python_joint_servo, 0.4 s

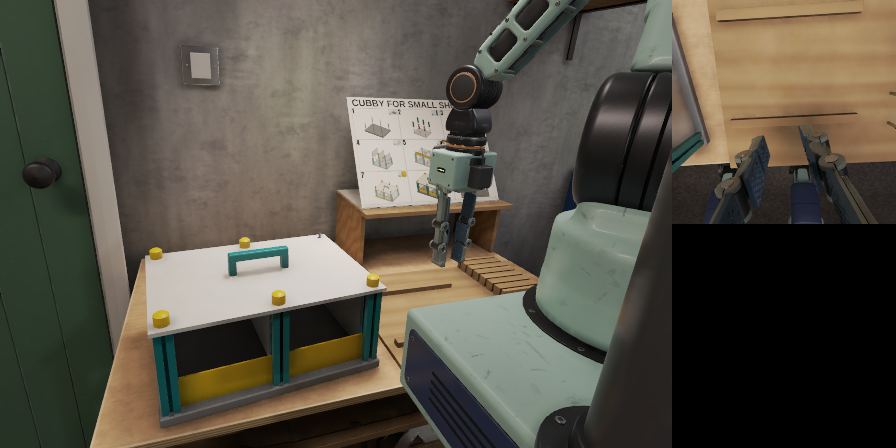R joints 60 33 54 127 -42 40 12, 393 -92 177, -1 1 -100, 19 -98 -1, 36. Torso joints 403. Base. Camera -166 328 453, 89 -32 -33, -32 -95 4
arm.servo_j([1.053, 0.580, 0.937, 2.215, -0.732, 0.706, 0.210])
arm.gripper.move(0.036)
torso.move(0.403)
base.move(0.000, 0.000, 0.000)

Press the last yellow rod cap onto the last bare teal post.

arm.servo_j([1.138, 0.728, 0.857, 2.046, -0.820, 0.754, 0.049])
